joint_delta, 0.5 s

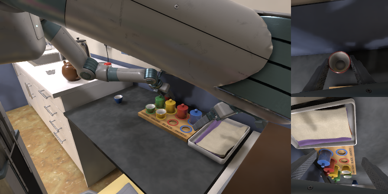R joints 62 39 -90 71 -66 50 103, 650 -181 913, 0 60 -80, -100 0 0, 128. L joints 25 16 -39 76 -10 -63 63, 727 249 825, 62 26 -74, 38 -92 0, 59. Torso joints 920. Base. Camera 187 -599 1331, 36 82 -45, 91 -42 -4

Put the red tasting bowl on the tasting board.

R501501500501500500501500 L450574508596505500509497 B500500500
